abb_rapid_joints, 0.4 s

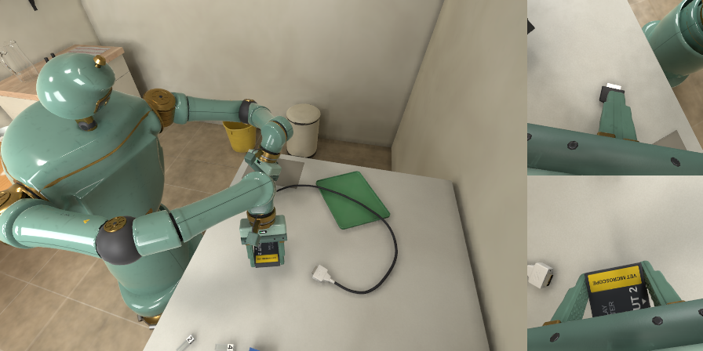R joints 115 -6 -99 55 -138 116 82, 659 -9 66, 20 -31 -93, -87 -50 -2, 65. L joints 82 47 -52 103 -119 121 75, 513 182 73, -23 -44 -87, -88 47 0, 0. Torso joints 133. Camera 837 -285 718, -36 60 -72, 89 45 -7
T_ROB_R: MoveAbsJ [115.1,-5.8,-99.2,55.3,-138.3,116.4,81.8], vmax, fine, tool0;
T_ROB_R: g_MoveTo 65.1;
T_ROB_L: MoveAbsJ [81.9,47.0,-52.2,103.0,-118.6,121.0,74.5], vmax, fine, tool0;
T_ROB_L: g_MoveTo 0.0;
Set_torso [132.7];

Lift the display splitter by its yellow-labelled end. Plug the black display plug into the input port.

T_ROB_R: MoveAbsJ [115.1,-5.8,-99.1,55.3,-138.2,116.3,81.6], vmax, fine, tool0;
T_ROB_R: g_MoveTo 55.1;
T_ROB_L: MoveAbsJ [80.9,47.1,-52.3,102.2,-118.5,120.2,73.7], vmax, fine, tool0;
T_ROB_L: g_MoveTo 40.0;
